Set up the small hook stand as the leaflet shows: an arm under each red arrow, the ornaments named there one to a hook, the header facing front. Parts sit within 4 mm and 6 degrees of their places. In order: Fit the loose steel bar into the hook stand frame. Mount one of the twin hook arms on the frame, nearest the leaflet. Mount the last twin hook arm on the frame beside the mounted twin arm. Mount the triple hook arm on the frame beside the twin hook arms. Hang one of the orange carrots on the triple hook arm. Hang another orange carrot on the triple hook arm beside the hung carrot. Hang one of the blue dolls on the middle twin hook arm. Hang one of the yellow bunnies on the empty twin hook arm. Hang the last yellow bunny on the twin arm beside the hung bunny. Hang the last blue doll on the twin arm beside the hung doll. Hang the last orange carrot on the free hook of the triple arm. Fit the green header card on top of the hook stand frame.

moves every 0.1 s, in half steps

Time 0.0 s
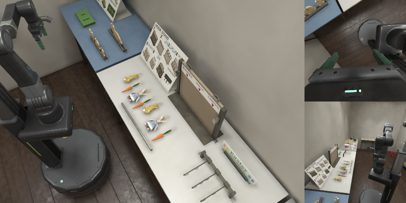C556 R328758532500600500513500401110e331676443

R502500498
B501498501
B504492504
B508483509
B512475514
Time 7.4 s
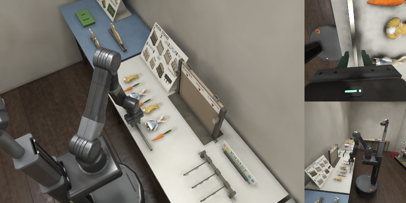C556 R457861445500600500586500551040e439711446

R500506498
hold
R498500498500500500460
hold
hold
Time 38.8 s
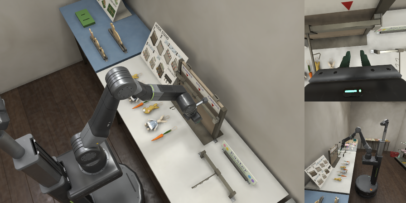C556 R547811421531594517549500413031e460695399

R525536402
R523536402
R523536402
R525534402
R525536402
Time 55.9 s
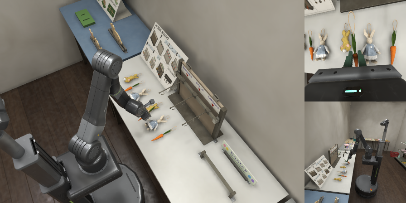C556 R479842453527588540554520419015e443700431

R552484436518508469500
R552484438516510467500
R552486442512512465500
R552488444508512465500
R552488448506514466500
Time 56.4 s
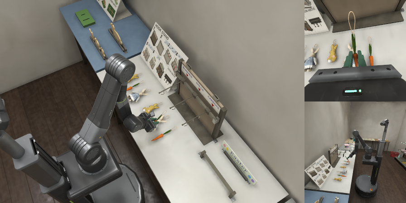C556 R493838437555569546552514416015e457707430

R553488450506516466500
R553492454506516466500
R553494458504518466500
R553494460504520468500
R552494464506520468500
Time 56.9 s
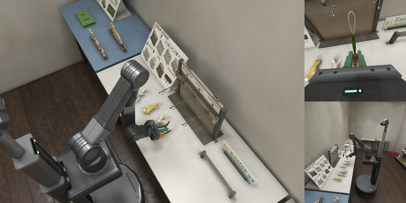C556 R508836425580546538541503409015e471722433

R550494466506520468500
R548496469506518468500
R542496473508518471500
R534496477508516475500
R523496482507510481500
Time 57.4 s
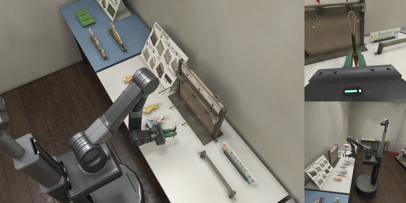C556 R520835418595520525525500403015e481738435

R513498489503506488500
R508498493502504494500
R502498498
hold
hold
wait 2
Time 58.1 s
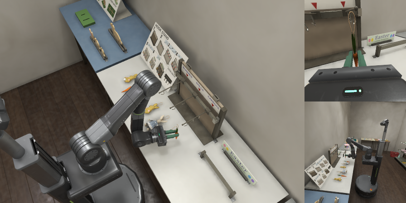C556 R522835416596515522522500403015e483741435

R498500502
hold
hold
hold
R525498512
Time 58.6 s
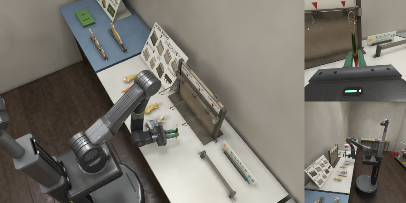C556 R523835417596515522522500403015e483741435

R552498526
R562498532
R560498532
R560498532
R558498530502500500500
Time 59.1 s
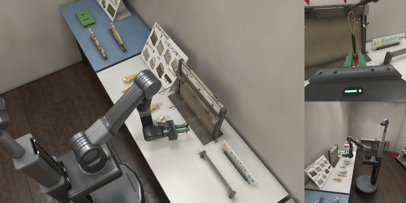C556 R540835426596514522522500403015e483736431

R545498513
R532498494500500500500
R519498487
R513498491
R512498499
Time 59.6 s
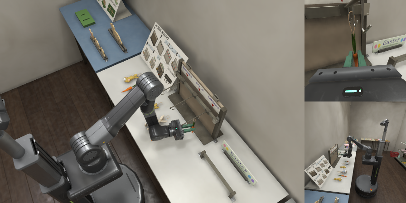C556 R547835425596514522522500403015e485735427

R514500505
R515506507
R513514507
R511516507
R506516504500500500518
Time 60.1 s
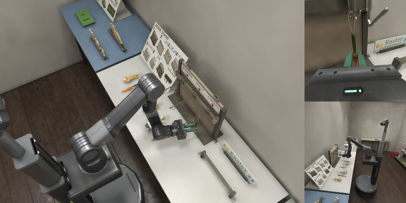C556 R551838427596514522522500403015e487737427

R502510502
R500504500
hold
hold
hold
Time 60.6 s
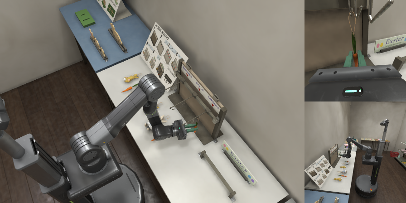C556 R552839427597514522522500403015e487739428

hold
hold
hold
hold
hold
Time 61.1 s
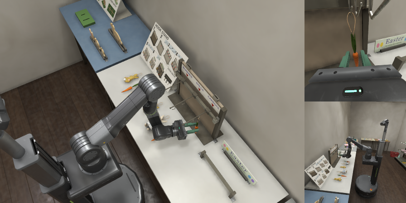C556 R552840427596514522522500403033e487739428

R467498492
R435498485
R410498478
R402500477500500500500
R411504482493494511500
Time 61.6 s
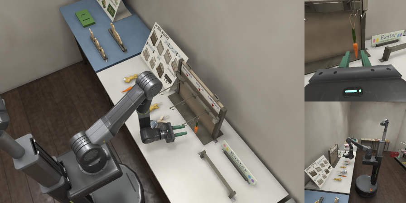C556 R532840423596516523523500403033e484741434

R425506489486488523500
R443506494484486529500
R458508499486484531500
R470508502488484533500
R474508506490486535500
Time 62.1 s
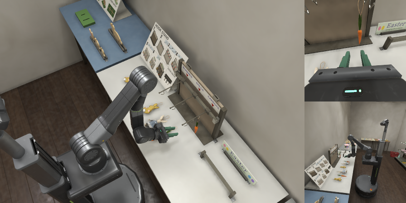C556 R519842423584545531537496407033e478728430

R474506508492488535500
R472506506494488534500
R472506504495490536500
R472506506493492537500
R472506506491494537500
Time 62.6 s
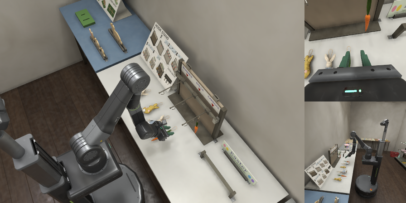C556 R512844425561571534545504411033e471712421

R472506504489496537500
R470504502486498535500
R470504502484498533500
R468504502482498533500
R468504502480498533500
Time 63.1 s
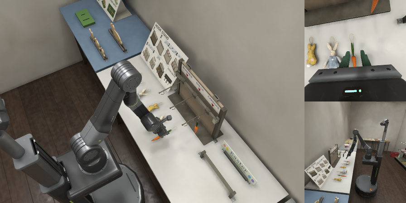C556 R504846425534591524545506411033e463703416

R470504502480500533500
R470504502478500532500
R472502500478498528500
R478500500481498521500
R484498499487500515500
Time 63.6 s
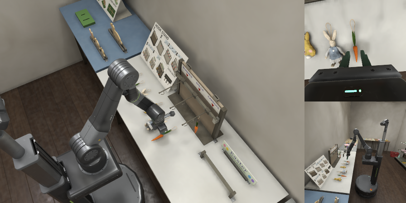C556 R498846426511599507545501411033e459701417

R490498499493500511500
R494500498
R496500498498498502500
hold
R498498498500500500500
hold
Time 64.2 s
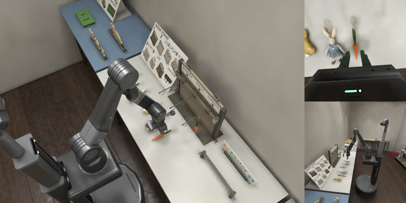C556 R497846426506600503546500411033e459702418

R500500498
hold
hold
R504522502495500508500
R508548503491498519500
R512564505491498519500
